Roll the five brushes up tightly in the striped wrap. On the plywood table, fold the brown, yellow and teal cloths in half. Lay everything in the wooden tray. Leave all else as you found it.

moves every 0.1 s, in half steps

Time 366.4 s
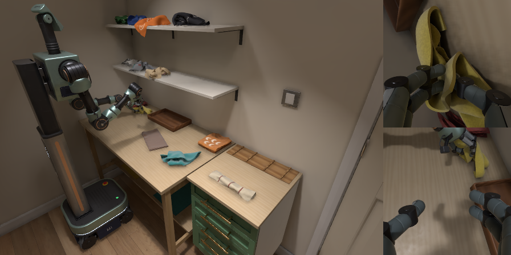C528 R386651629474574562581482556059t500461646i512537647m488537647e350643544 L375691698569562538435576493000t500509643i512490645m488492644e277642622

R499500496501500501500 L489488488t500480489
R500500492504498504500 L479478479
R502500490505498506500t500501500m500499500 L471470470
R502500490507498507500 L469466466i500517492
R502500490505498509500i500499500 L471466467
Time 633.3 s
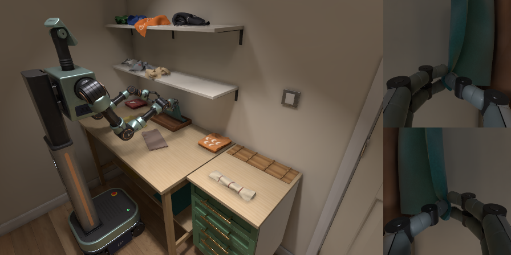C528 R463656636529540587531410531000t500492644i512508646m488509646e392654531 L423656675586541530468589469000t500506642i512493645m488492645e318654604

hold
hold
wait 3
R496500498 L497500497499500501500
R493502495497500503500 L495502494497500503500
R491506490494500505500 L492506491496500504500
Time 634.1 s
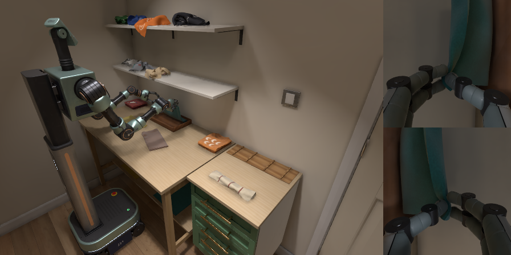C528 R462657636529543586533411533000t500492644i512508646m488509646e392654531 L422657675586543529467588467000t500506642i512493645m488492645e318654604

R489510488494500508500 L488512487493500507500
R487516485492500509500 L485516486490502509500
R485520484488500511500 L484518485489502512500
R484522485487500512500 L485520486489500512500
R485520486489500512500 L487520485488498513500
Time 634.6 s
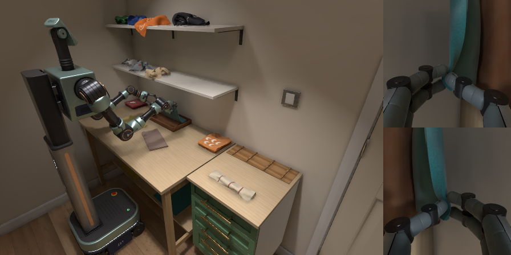C528 R459662632525553581540418541000t500492644i512508646m488509646e391654530 L419662671581553524459582460000t500506642i512493645m488492645e317655603

R485522486488500513500 L487522485488500513500
R488522487487500512500 L488520487488500511500
R487520488487500512500 L487520488487500512500
R487520488487500512500 L487520488488500513500
R489520488487500512500 L488522489489498515500
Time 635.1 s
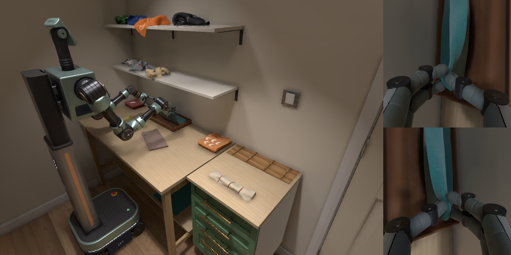C528 R456669629518565574549429550000t500492644i512508646m488508646e392654531 L415668668574565517450571450000t500506642i512493645m488492645e318654604

R492520491487502512500 L491522490489498515500
R496522496487502512500 L496522496488498513500
R500524500485502510500t500509496 L501522499489498515500
R505524506485502508500 L505524506491498514500
R511522512488502508500 L511522509494498511500
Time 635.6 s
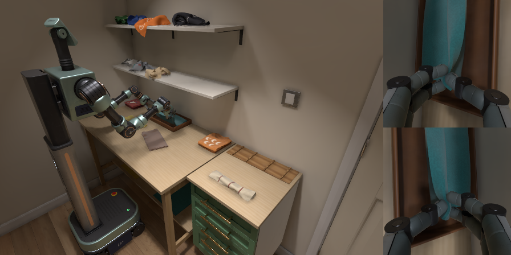C528 R455676628512575565557441558000t500492644i512507646m488508646e395651534 L415676667565575512442558443000t500506642i512493645m488492645e322652606

R512522513491502505500 L513520512495498510500
R513520512493502501500 L515518514498498507500
R515518514494502500500 L515518514500498506500
R515514516497502500500 L515516514
R516514518497502500500 L517514517500498503500
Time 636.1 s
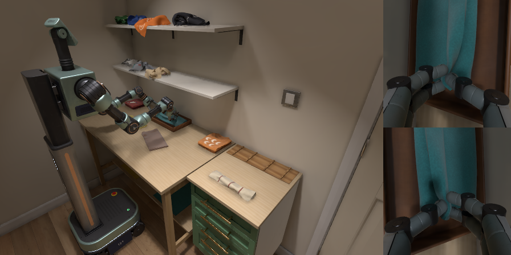C528 R459682632511579560559447560000t500492644i512507646m488508646e399647539 L419682671559580511440553440000t500506642i512493645m488492645e327648611

R517514517 L516516518
R517514517499502499500 L517514517501498501500
R517512517 L516512518504498502500
R517512517500502497500 L517512517
R516512515499502496500 L516512515503498500500
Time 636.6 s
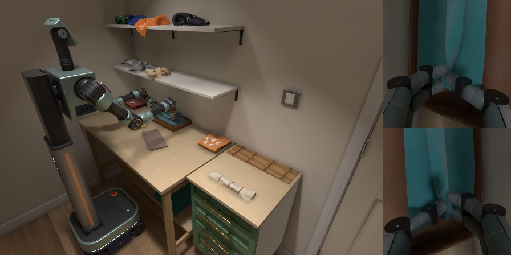C528 R465686638513580558560447560000t500492644i512507646m488508646e404643543 L424686677558581513440553440000t500506642i512493645m488492645e331643615

R516510515499502496500 L515512514503498500500
R512508513 L513508512503498500500
R508506509500502497500 L508504509
R504502504 L504502504503500500500
L501500501
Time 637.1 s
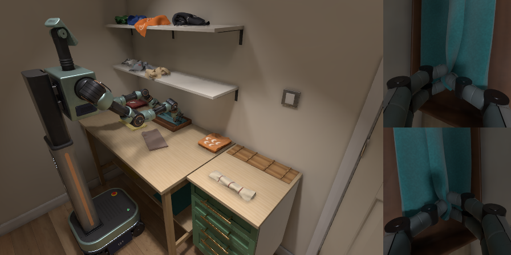C528 R468689641516580558559446559000t500492644i512507646m488508646e407639546 L427689680557581515440554441000t500506642i512493645m488492645e334640618

hold
hold
hold
R500498500 L500498500
R504500502501500499500 L503498503501498499500
R508502506502500496500 L507500507
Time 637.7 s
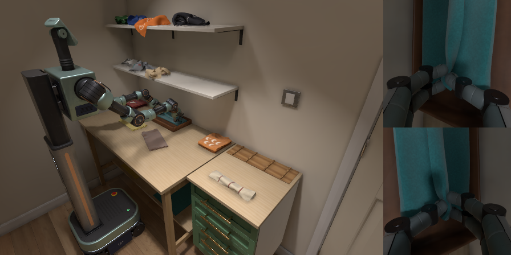C528 R469689642516580558559445559000t500492644i512507646m488508646e407639547 L428689681557580516441554441000t500506642i512493645m488492645e335640618

R511502509502502496500 L511502512504498499500
R513502512502502496500 L512504513
R512506511502502496500 L511506512504500499500
R512508511500502494500 L511508512506498498500
R509506510 L509508510506498498500
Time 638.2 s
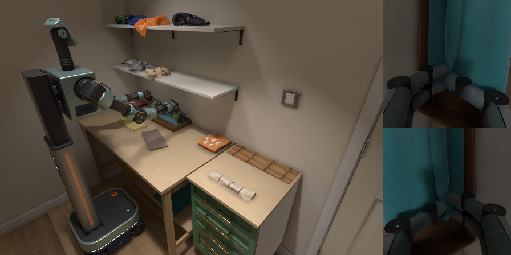C528 R472691645520579558558442558000t500492644i512507646m488508646e410635549 L432691684558579520442557442000t500506642i512493645m488492645e337636620

R507504507500500497500 L508506506
R504502504501500499500 L503504503
L500500500
hold
L499498499
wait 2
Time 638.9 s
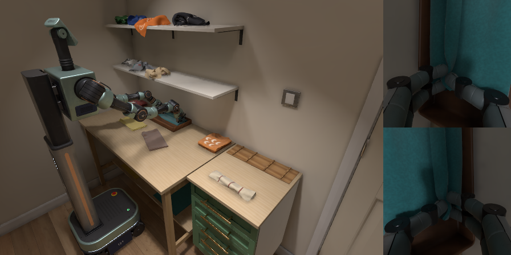C528 R473692646521578559557441557000t500492644i512507646m488508646e411632551 L433692686558578521442558443000t500506642i512493645m488492645e339634622

R497496497 L497496497
R497492497 L497492497
R496486496 L496486496
R493480493499500501500 L492480494499500501500
R491482490 L489480491
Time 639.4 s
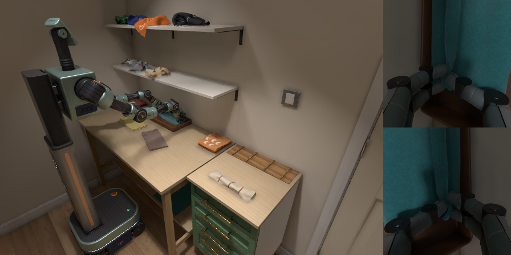C528 R473691646521578559557442558000t500492644i512507646m488508646e410634550 L433691685558579521442558442000t500506642i512493645m488492645e338635621

R487484488 L489484488
R485490486501500501500 L487492485
R484496485 L484494485
R488502487 L487502488
R492508491 L492506491
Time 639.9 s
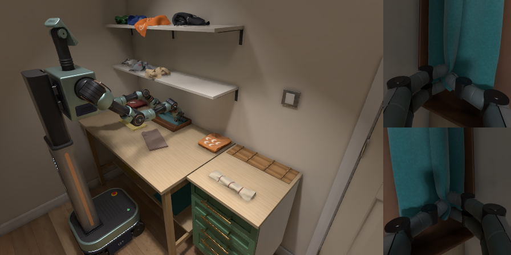C528 R470689642520579558558442558000t500492644i512507646m488508646e407639547 L429689682558579521442558442000t500506642i512493645m488492645e335640617

R499512499 L497512497
R501514501 L501514501
R501510501 L503512503
R501506501 L501506501
L499504499
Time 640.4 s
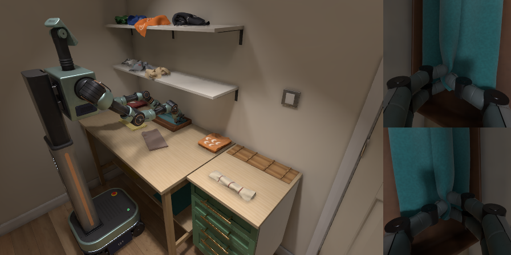C528 R470692643520579559558442558000t500492644i512507646m488508646e407638548 L430692682558579520442557442000t500506642i512493645m488492645e336639618

hold
Rt500512495i500491496m500490496
Rt500514493i500489495m500488495
Rt500518491i500486493m500485494
R501500501t500520489i500484492m500483492 L501498501
R505500503t500522487i500482491m500482491 L505498506
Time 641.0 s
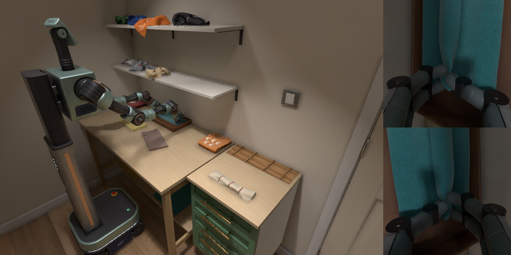C528 R471692643520578559558442558000t500493644i512507646m488508646e408638548 L430692683558579520442557442000t500506642i512493645m488492645e336639618

R511500509499500499500m500481491 L511500512
R513502515m500482491 L513500515t500484491i500514493m500515493
R511500512t500516492i500488494m500486494 L509500510t500488494i500510495m500511495
R505496503t500503498i500498498m500497498 L504496504t500490495i500509496m500509496
R503492500t500494502i500505501m500504501 L501494501500500500500t500494498i500505498m500506498
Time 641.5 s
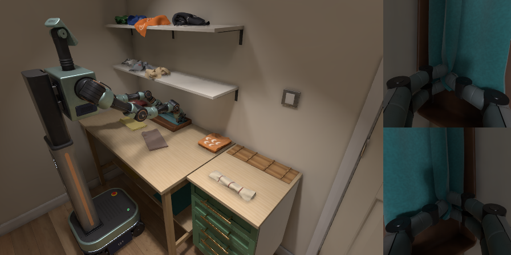C528 R473693646520579558558442558000t500492644i512508646m488508646e411633551 L433692686558579520442557442000t500506643i512493645m488492645e339634622

R501494501t500492502i500507501m500506501 L501494501t500503501i500498500m500498500
R501496501t500490502i500509501m500508501 L501496501t500509502i500493501m500494501
R500496500t500492501i500505501m500505501 L501496501t500510503i500493502m500493501
R500496500t500490500i500505500m500505500 L501496499t500513502i500491501m500491501
R500496500t500491500 L501494499i500494501m500494501
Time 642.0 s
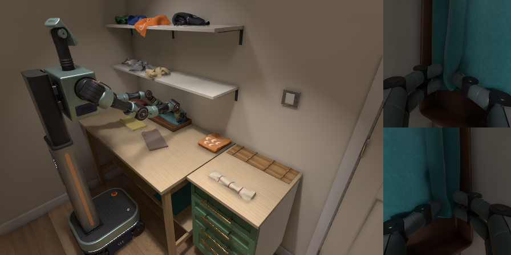C528 R474692647521579558558442558017t500482645i512516647m488516647e412631552 L434692686558579520442557442016t500517645i512484646m488484647e340632623

R500496500t500490500i500504500m500504500 Lt500510501i500495500m500495500
R499496499t500490501i500504500m500504500 L499496499t500509501i500496500m500496500
R493496493t500490501i500504500m500504500 L495496494t500509501i500496500m500496500
R489496488t500490501i500505500m500505500 L489496491t500509501i500495500m500496500
R485496486t500491501 L485494486t500509500i500496500m500496500
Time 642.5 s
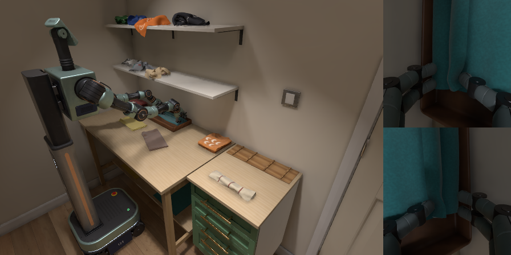C528 R474691646521579558557442558031t500474645i512522647m488522647e412632551 L433691686558579520442557442030t500525645i512478647m488478647e339633622

R485492486t500491501i500504500m500503500 L487490485501500499500t500509500i500496500
R489484491504498499500i500502500m500502500 L491484490502502496500i500498500m500498500
R493478495507498496500t500495501 L496476496502502493500
R497474497509498495500 L497472500503502492500t500501501
R497470497510498496500t500503500 L497472497505502490500t500496501
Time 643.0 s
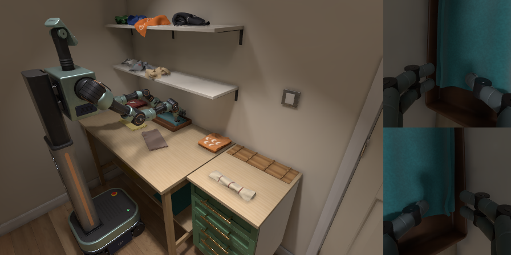C528 R472687645522576562556439556041t500467646i512525647m488525647e408638548 L432687684561576521444561444040t500533645i512475647m488475647e336638619

R498470494509498495500t500506500 L496472498508502491500t500494500
R496472496509498495500t500507500 L496472496506502492500
R495474497509498495500 L496472496505502490500t500497500
R495474494509498495500 L495476494505502490500t500498500
R491476490507498496500 L489478491505502493500
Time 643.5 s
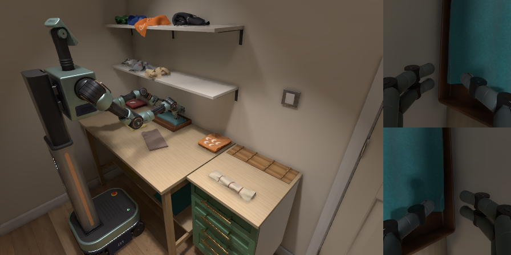C528 R471679644524569569551431551034t500474646i512525647m488525647e405642544 L431679683568569524449569449034t500526646i512475647m488475647e332643616

R488478487 L487478488502502496500
R485484484501498499500 L484482485500502497500
R483488483503498500500 L483488483
R481492482 L483492481
R481494482 L483494481499502499500
